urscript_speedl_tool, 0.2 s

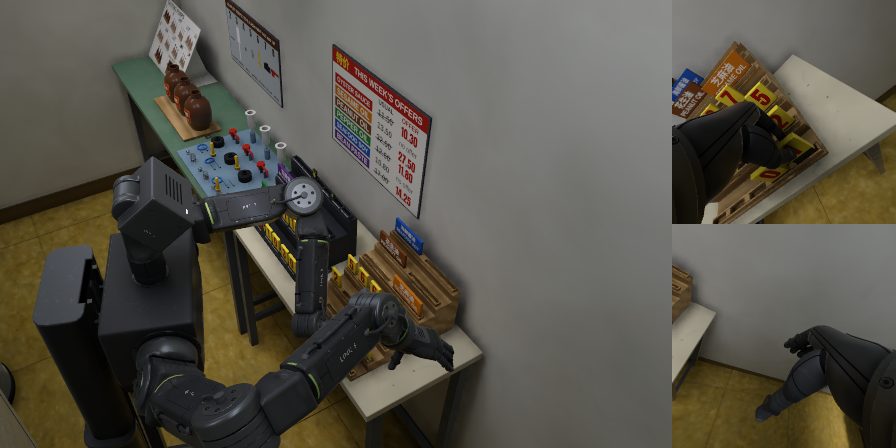R 157 938 661, 0 100 0, 98 0 19, 81, tips 13 -10 103, 18 89 104, 3 90 105, -11 90 102, -24 88 86. L 38 1274 914, 0 100 0, -86 1 -51, 0, tips 13 -31 104, 13 -48 105, 5 -37 59, -8 -34 52, -18 -33 47. Base. Camera 1344, 0 67 74, 100 0 0

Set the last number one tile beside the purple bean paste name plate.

speedl(in_tool([0.000, 0.000, 0.000, 0.00, 0.00, 0.00]), a=5) # right
rq_move(0) # right
set_thumb([0.000, 0.000, 0.000]) # right
set_index([0.000, 0.000, 0.000]) # right
set_middle([0.000, 0.000, 0.000]) # right
set_ring([0.000, 0.000, 0.000]) # right
set_little([0.000, 0.000, 0.000]) # right
speedl(in_tool([-0.048, -0.014, -0.189, 0.00, 0.00, 0.00]), a=5) # left
rq_move(253) # left
set_thumb([0.000, 0.000, 0.000]) # left
set_index([0.000, 0.000, 0.000]) # left
set_middle([0.000, 0.000, 0.000]) # left
set_ring([0.000, 0.000, 0.000]) # left
set_little([0.000, 0.000, 0.000]) # left
set_base([0.000, 0.000, 0.00])
